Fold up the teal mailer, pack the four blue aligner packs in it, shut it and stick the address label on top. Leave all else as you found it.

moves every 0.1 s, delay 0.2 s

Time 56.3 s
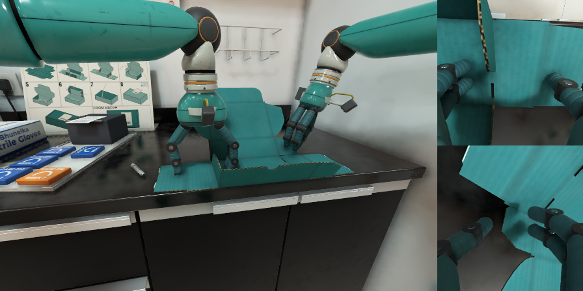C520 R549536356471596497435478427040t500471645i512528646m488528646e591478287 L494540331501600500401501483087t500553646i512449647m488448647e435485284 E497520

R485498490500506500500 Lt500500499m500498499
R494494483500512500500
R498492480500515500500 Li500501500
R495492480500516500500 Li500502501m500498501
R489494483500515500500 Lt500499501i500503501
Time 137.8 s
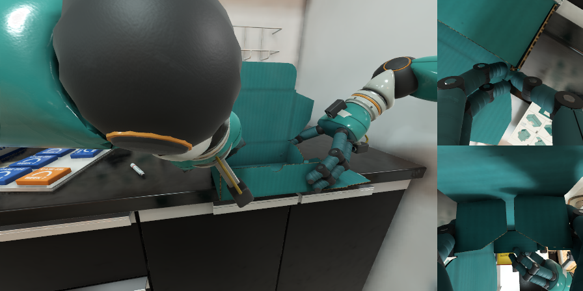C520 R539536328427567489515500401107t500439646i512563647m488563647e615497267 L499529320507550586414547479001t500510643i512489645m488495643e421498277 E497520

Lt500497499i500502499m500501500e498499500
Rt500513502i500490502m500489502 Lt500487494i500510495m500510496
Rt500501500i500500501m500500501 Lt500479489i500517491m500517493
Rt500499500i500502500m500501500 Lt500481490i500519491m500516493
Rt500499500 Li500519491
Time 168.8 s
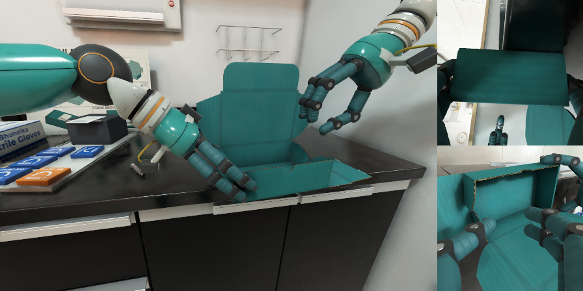C520 R545514326441581496422442478032t500475645i512524647m488524647e622476266 L506536320572567519474500597110t500564645i512437646m488438646e402499268 E497520

Lt500474503i500520503m500520503
Lt500473501i500523502m500523502
hold
Lm500523502
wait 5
R500504498499500502500 L492500500
R501508496497500505500 L484500499500501500500
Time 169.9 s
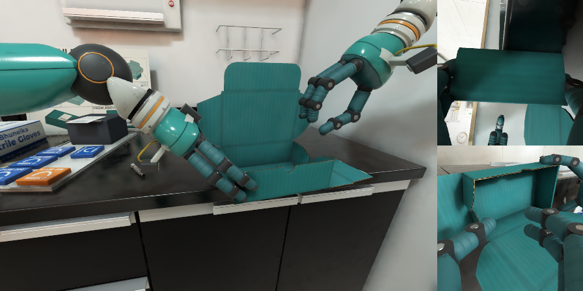C520 R545514326441581496422442478032t500475645i512524647m488524647e622476266 L506536320572567519474500597107t500562646i512438648m488438647e402499268 E497520

R501509495497500506500 L481500499
R500509495497501505500 L481500499500502500500
R500510495497501505500 L481500499
R501510495497501506500t500499500 L480500499500501500500e487495491
R501510495497500506500t500503499i500497499m500497499 L481500499500502500500e488495491
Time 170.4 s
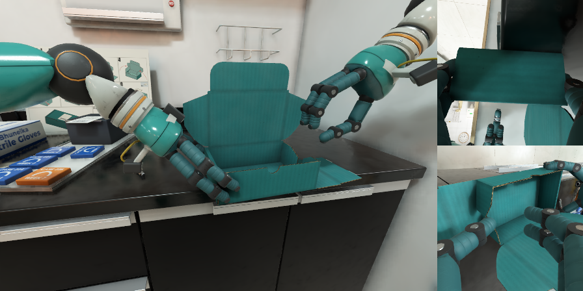C520 R545517324435576493426435481032t500475645i512524647m488524647e623479264 L499536319572567518476500597107t500562646i512438648m488438647e397499264 E497520

R501510495496500505500t500501501i500499500m500499500 L481500499e489497491
R500511495496501505500t500502500i500498500m500498500 L481501499500501500500e489498491
R500512494497501505500t500499501i500501501m500501501 L481500499500501500500
R501513494497500505500i500501500m500501500 L481500499500502500500
R500515495497500505500 L481500499
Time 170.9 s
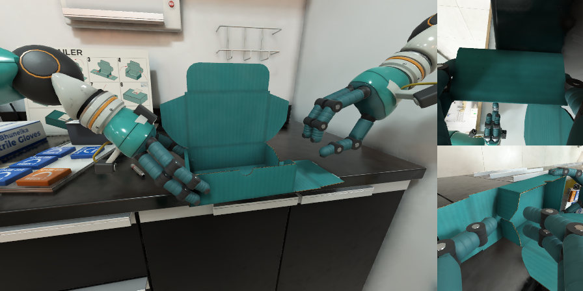C520 R545522321428569489432428485029t500476645i512523646m488522646e624484262 L489537318573567516478500598107t500562646i512438648m488438647e390497259 E497520

R500517497498500504500 L481500499500501500500
R500517498 L481500499500501500500
R500517499499500501500 L481500500500502500500
R501517499 L482500499
R500510499e500501500 L489500499
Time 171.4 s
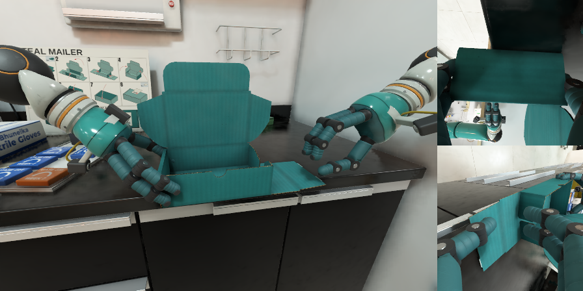C520 R545530319423562487439422489031t500475646i512523646m488523646e624491260 L478536318573567514481500598107t500562646i512438648m488438647e385496254 E497520

R500503500
hold
R500500500
R500502500
R499509501
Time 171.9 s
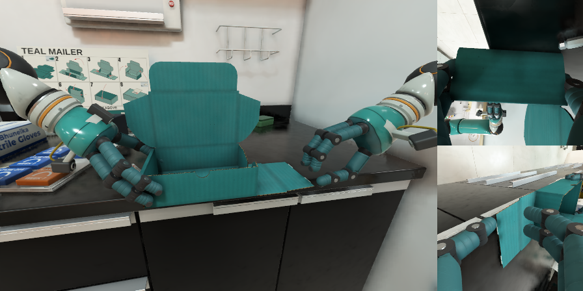C520 R545535319422562486439421490031t500475646i512523646m488523646e624492260 L473536317573567513482500598107t500562646i512438648m488438647e383496252 E497520

R498515502
R496513501
R494508500
R487504498
R482499497
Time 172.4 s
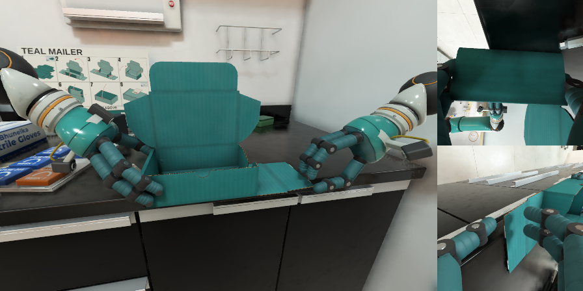C520 R544539319422561486439421490031t500475646i512523646m488523646e622494260 L473536317573567513482500598107t500562646i512438648m488438647e383496252 E497520

R486485498
R493472500
R494467503
R489468506e497485509 L500501500
R484471509e492486514
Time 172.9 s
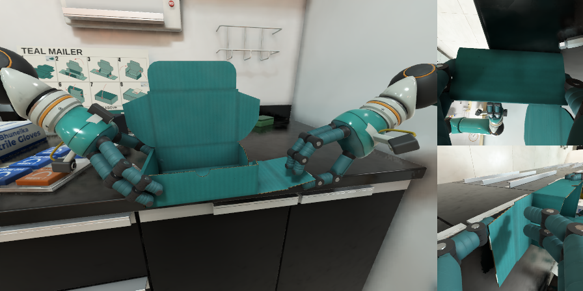C520 R538536318422562486439421490031t500475646i512523646m488523646e622493262 L473536317573567513482500598107t500562646i512438648m488438647e383496252 E497520

R481473512t500502499
R477477512500500499500
R474479512501500498500t500503499
R471483508501500498500
R469486505501500497500
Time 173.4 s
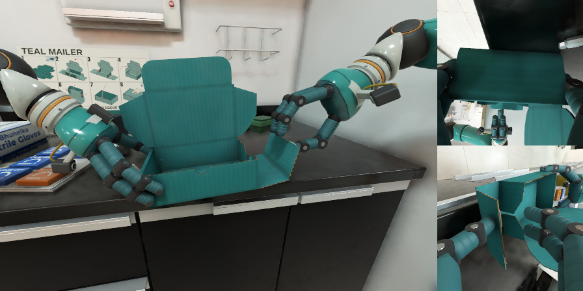C520 R529519323423562486438422490032t500474646i512523646m488523646e617487269 L473536318574566513482500598107t500562646i512438648m488437647e383496252 E497520

R468490501501500497500
R472492498501500497500 Lm500524502
R498499500500500499500t500503499i500497499m500497499e500496501
R528506504500500503500t500499500i500500501m500500501e515501489
R543511507503500505500t500503499i500497499m500497499
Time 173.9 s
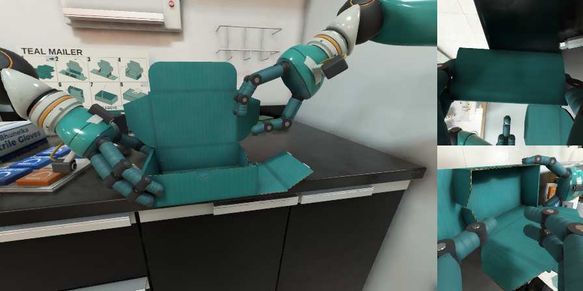C520 R514513325426566487435425488030t500476645i512523646m488523646e607484278 L473536317573567513482500598107t500562646i512438648m488438647e383496252 E497520

R543513507506500506500t500508498i500494498m500494498
R540516507507499507500t500500501i500499500m500501500
R539519507508499507500i500502501m500502501
R535524506505500504500
R529527506502500502500 L500500502
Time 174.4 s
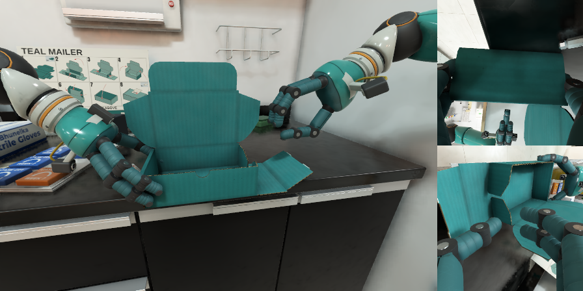C520 R532518328421561491441421483020t500482644i512519645m488519645e617488269 L473536317573567513482500598107t500562646i512438648m488438647e383496252 E497520

R515519511500500501500t500499500 L498500510
R503507516e489501511 L498500517
R498500512e492497510 L498500513
Re497498504
R500500500 L500500500
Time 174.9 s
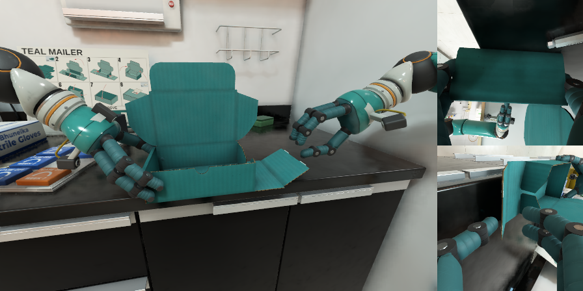C520 R544528334418557494445419479027t500477645i512522646m488522646e617493267 L472536321573567513482500598107t500562646i512438648m488438647e385496254 E497520

hold
R498500500500500499500t500497500i500502500m500503500
R492495497501496494500
R486488493502492488500t500496500i500504500m500504500
R482485492502491485500t500497500m500503500
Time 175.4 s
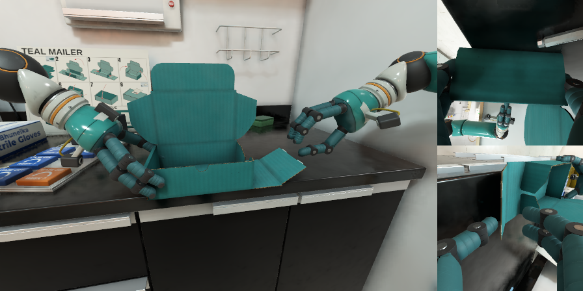C520 R543528335418558494445419479029t500476645i512522646m488522647e616493268 L472536322573567513482500598107t500562646i512438648m488438647e385496255 E497520

R482485492501491484500t500496500i500504500m500504500
R481485491501490484500i500504500m500504500
R481486491502490485500t500497500i500504500m500504500
R482489490504489487500t500497500i500504500m500503500
R483492490506488488500t500496500i500504500m500503500
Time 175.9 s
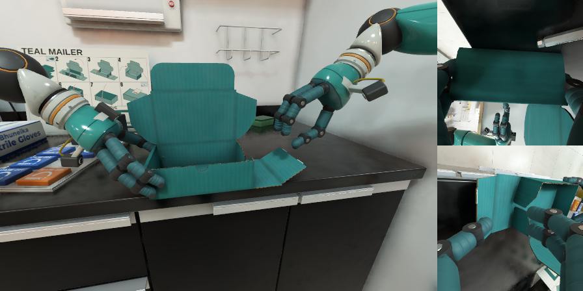C520 R535521330438577484430437466039t500471646i512527647m488528647e610483276 L472536322573567513482500598107t500562646i512438648m488438647e385496255 E497520

R484496490508487491500
R485499491509486493500t500497500i500502500m500503500e491490507
R485502490509486495500
R485503490510486496500t500498500i500502500m500503500
R486503490510486497500m500502500
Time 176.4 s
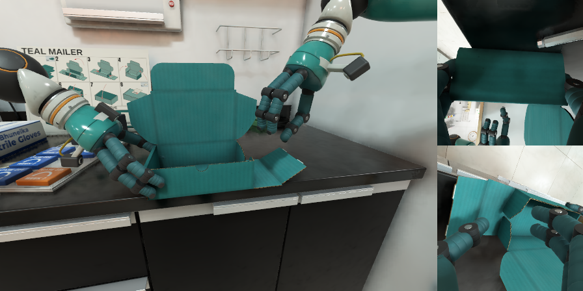C520 R526518325459590483430457443048t500466646i512532647m488532647e603476282 L472536322573567513482500598107t500562646i512438648m488438647e385496255 E497520

R487503490510485497500t500498500i500503500m500502500
R487504490510485497500i500502500
R487507491510486497500t500498500i500502500m500502500
R489514492508488497500
R491521493507490497500
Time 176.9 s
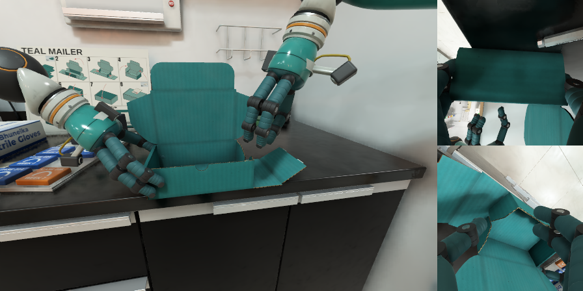C520 R519520319468594491446475419053t500464645i512535647m488535647e600475284 L472536322573567513482500598107t500562646i512438648m488438647e385496255 E497520

R495527496
R498528498501497500500
R496518501501493501500t500505500i500496500m500496500
R492506502501487502500t500503500i500497500m500497500
R491501502501486502500i500498500m500498500
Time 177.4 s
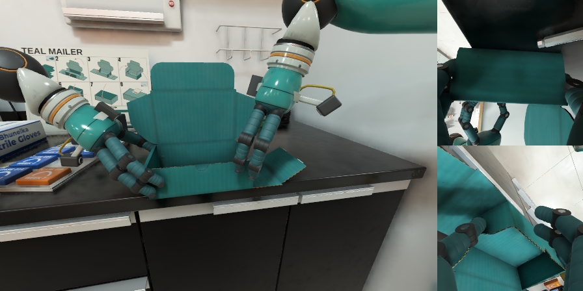C520 R515531316473596496458485410056t500463645i512536646m488536647e598480284 L472536322573567513482500598107t500562646i512438648m488438647e385496255 E497520

R492501501502488501500t500507499i500494499m500494499
R493501500502491501500t500513497i500490498m500490498
R494501500501492501500t500514497i500489498m500489498
R495500500500493501500t500514496i500488498m500488498
R495500499500493500500t500509498i500492499
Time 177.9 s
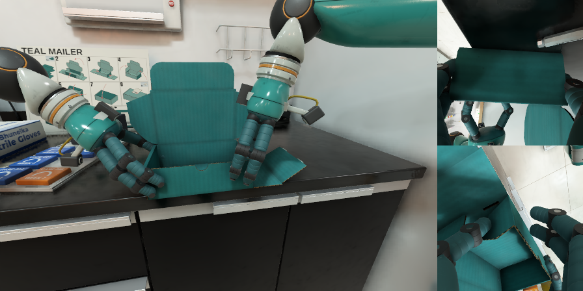C520 R511533317471596493479487403040t500472645i512529646m488529646e594482285 L472536322573567513482500598107t500562646i512438648m488438647e385496255 E497520

R495500499501494500500t500503500i500497500m500496500e495497502
R496500499501494501500t500501500i500498500m500496499e496497502
R497500499500494501500t500502500m500496499
R497502499499493501500t500507499i500493499m500491499 L501501500500501500500
R497501499500493500500
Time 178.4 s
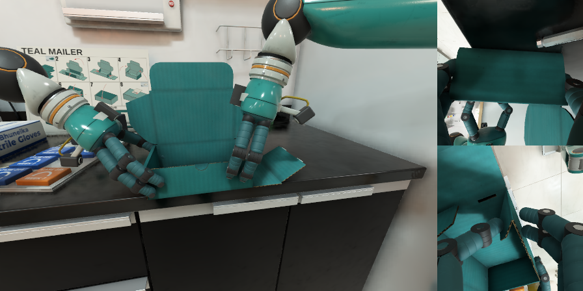C520 R508533316472595491492488401018t500483642i512518644m488520645e591482286 L472536322573567513482500598107t500562646i512438648m488438647e385496255 E497520

R497500498500493500500t500501501i500498501m500496500
R497500498500494500500t500500501i500499500m500495499
R498500498500494501500t500502500i500498500m500495499
R499501498500494500500t500498501i500502501m500500501 Lt500474501i500521501m500525502
R499501498499494500500t500501500i500499500m500498500
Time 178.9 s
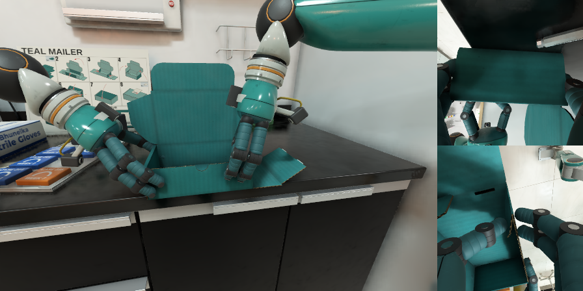C520 R507534315472595486505487401009t500488642i512513644m488515645e589482287 L472536322573567513483501598107t500562646i512438648m488438647e385496255 E497520

Ri500499501m500498500
Rt500503500i500497500m500497499
Rt500501500i500499500m500498500
Rt500502500i500498500m500497500
hold
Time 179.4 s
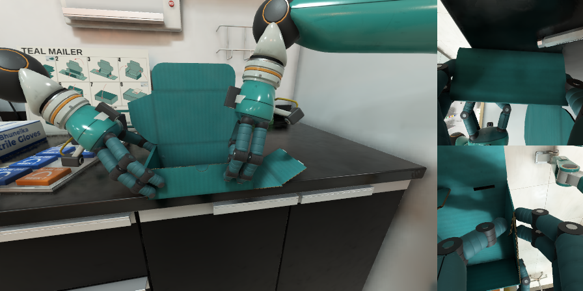C520 R507534315473595484512487402006t500489643i512512645m488513645e588483288 L472536322573567512483501599107t500562646i512438647m488438647e385496255 E497520

Rt500502500i500498500
Rt500503499m500497499
Rt500505499i500497499m500495499
Rt500506498i500495499m500494498
Rt500503499i500498499m500497499
Rt500499500i500501500m500501500
Rt500498500i500502500m500502500
Rt500497500i500503500m500503500
Rt500496500i500504500m500504500
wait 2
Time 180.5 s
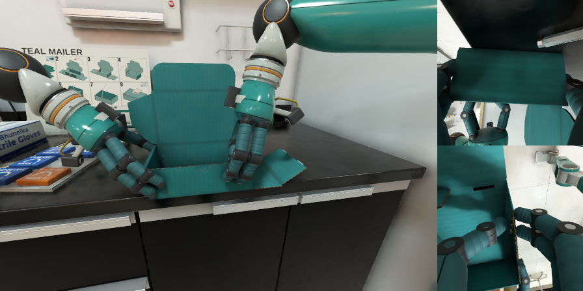C520 R507534315473595484512487402006t500489644i512511645m488513646e588483288 L472536322573567512483500599107t500562646i512438647m488438647e385496255 E497520

hold
hold
hold
R501499501501504500500t500495501i500505501m500504501
R503499503501510500500t500494501
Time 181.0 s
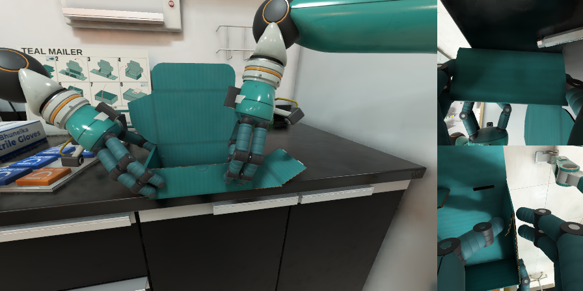C520 R507534315473595484512487402014t500485644i512515645m488516646e588483288 L472536322573567512483500599107t500562646i512438647m488438647e385496255 E497520

R505498504501513499500t500492501i500508501m500507500
R505497503501512499500t500494501m500505500
R504496502500509499500t500493501i500507500m500506500
R503496501500507500500
R504492502500507500500t500494500i500506500m500506500
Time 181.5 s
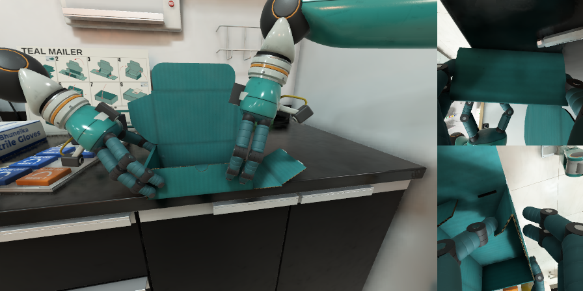C520 R508533316472595490495488401030t500476645i512523646m488523646e591482287 L472536322573567512483500599107t500562646i512438647m488438647e385496255 E497520

R507487502500507499500
R509479503498507500500
R513473504497507501500
R516476506494510502500
R517487507491512503500e510493496
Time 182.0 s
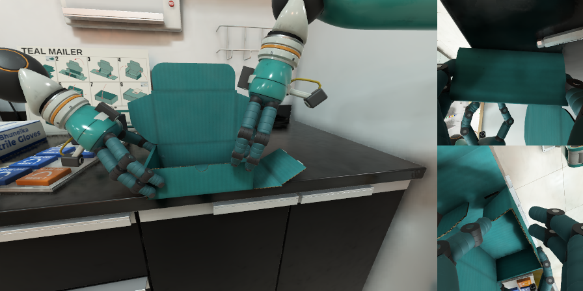C520 R512525317471595492481486403043t500469645i512529646m488529646e594479286 L472536322573567512483500599107t500562646i512438647m488438647e385496255 E497520

R517496508490514503500t500502500i500499500m500499500
R517499509489515503500t500506499i500496499m500496499
R516501509489515504500t500502500i500499500m500498500
R516501509489515504500t500507498i500495499m500494499
R517501508489515504500t500499501i500500501m500500501
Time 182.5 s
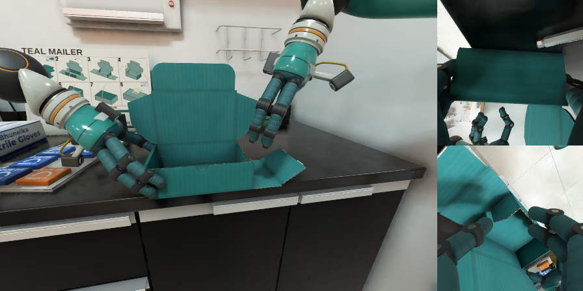C520 R521520321463591484460468414038t500472645i512527646m488528646e599476283 L472536322573567512483500599107t500562646i512438647m488438647e385496255 E497520

R516500508490515504500t500498501
R516500508490515504500t500497501i500501501m500501501
R517500508489515504500t500499500
R517500508489514504500t500501500i500499500m500499500
R516501508489515504500
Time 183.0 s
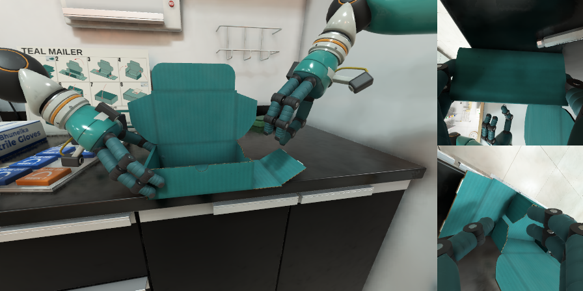C520 R529520326451584478442450436038t500472645i512527647m488527647e604479280 L472536322573567512483500599107t500562646i512438647m488438647e385496255 E497520

R516502508490515504500t500502500i500498500m500498500
R516503507490515504500t500505499i500495499m500495499e509502493
R515508506490515506500t500502500i500498500m500498500e510505492
R513515505492514508500t500506499i500495499m500495499
R512522504493514509500t500501500i500499500m500499500
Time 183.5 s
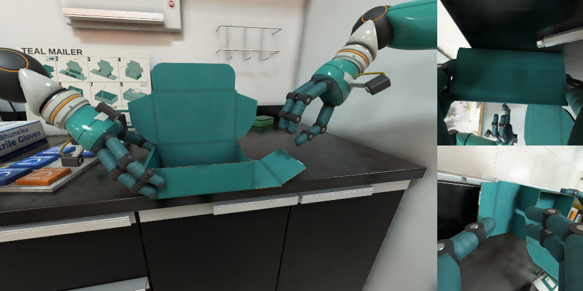C520 R538520330438575478433434466031t500476645i512524646m488524646e608481277 L472536322573567512483500599107t500562646i512438647m488438647e385497255 E497520

R511525504494515510500t500499500m500501500
R509521502496511509500t500498501m500501501
R504510501499505504500m500501500
hold
R500500500500500500500
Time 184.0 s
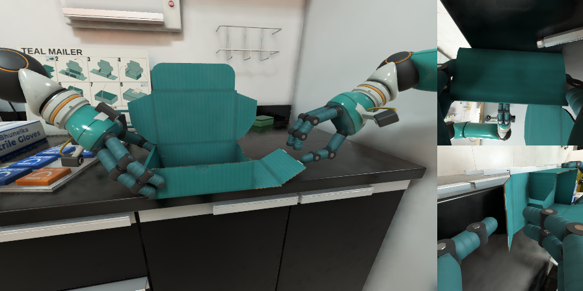C520 R543531332423562486439421489029t500476645i512522646m488523647e614490271 L472536322573567512483500599107t500562646i512438647m488438647e385496255 E497520

hold
hold
R494505499t500499500i500502500m500501500
R488510498
R485510497m500501500
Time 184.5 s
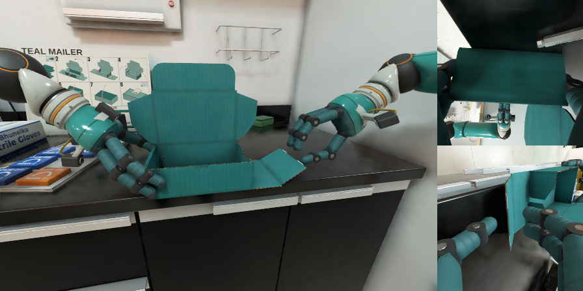C520 R543531332422562486439421490029t500476646i512522646m488523646e614490270 L472536322573567512483500599107t500562646i512438647m488438647e385496255 E497520

R485505498t500498500i500502500m500502500
R484502497
R482498497t500499500m500501500
R483489498
R485479500500501500500e499488505
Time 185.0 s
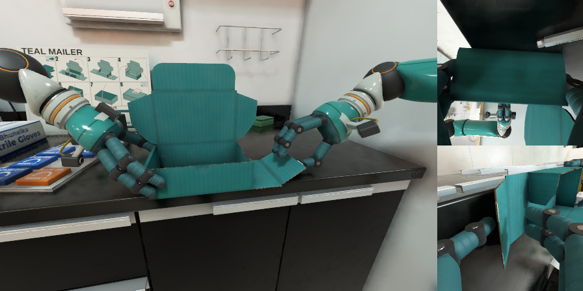C520 R535534331423562486439421489034t500474646i512525646m488525646e612493271 L472536322573567512483500599107t500562646i512438647m488438647e385496255 E497520

R485475501
R484475501500500501500
R481478500500500502500
R478480499500500504500
R475483498499500506500
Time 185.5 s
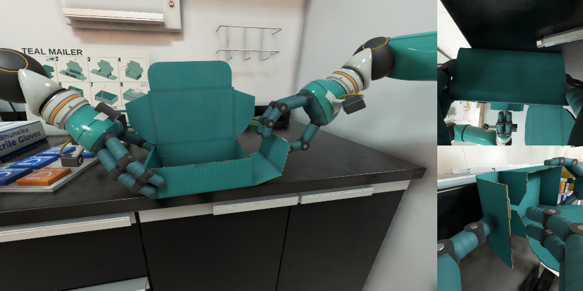C520 R526523331422561487440421490035t500473646i512525646m488525646e611489274 L472536322573567513483500598107t500562646i512438647m488438647e385497255 E497520

R475487498498500508500
R473493497498500511500t500502499
R476498497499500513500e492517500
R490506497501500513500t500504499i500498500m500497500e499519494
R506514499504500510500t500509498i500494499m500493499
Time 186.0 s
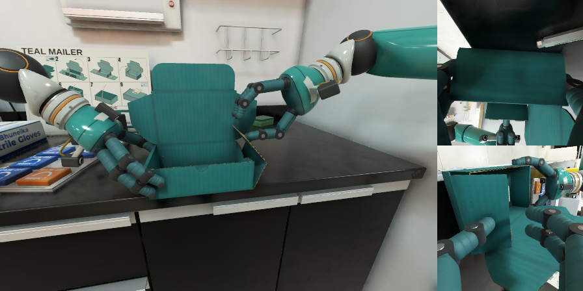C520 R512516329414549485452413492034t500474645i512525646m488525646e606491276 L472536322573567512483500599107t500562646i512438647m488438647e385497255 E497520

R511518499504500505500t500517494i500487496m500487496
R508518500503500499500t500518493i500484495m500485495
R504518500503500494500t500515494i500485495m500486495
R502517500504501491500t500487506i500505503m500506503
R501510500503501493500t500478510i500510505 L500500500
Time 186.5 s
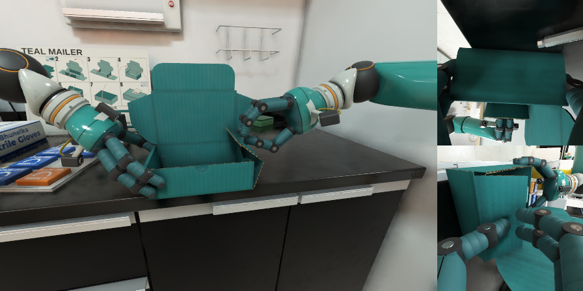C520 R514523329410541487460409487000t500495638i512512642m488511642e607499273 L472536322573567512483501599107t500562646i512438647m488438647e385496255 E497520

R501505500t500475510
Rt500475509
Rt500474507
Rt500472507
Rt500470507
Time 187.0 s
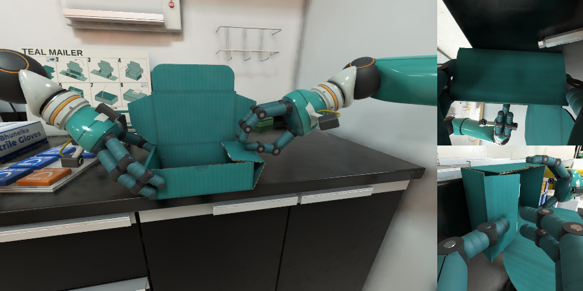C520 R515525329413548490454413484011t500491642i512519647m488519646e608497273 L472537322573567512483501598107t500562646i512438647m488438647e385497255 E497520

Rt500469507
Rt500467507
Rt500465506
Rt500464506
Rt500463505
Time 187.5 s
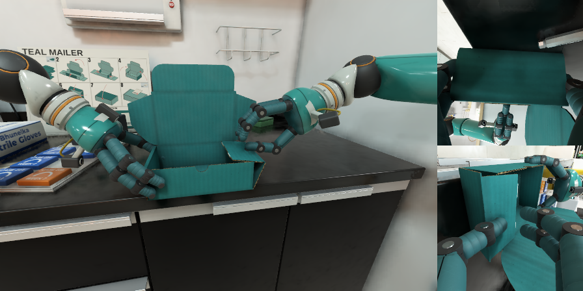C520 R515524329413548490454413484014t500488643i512519647m488519646e608497273 L472537322573567513482501598107t500563646i512438647m488438647e385497255 E497520

Rt500462505
Rt500461505
Rt500461505
Rt500461505
R501508500t500460504
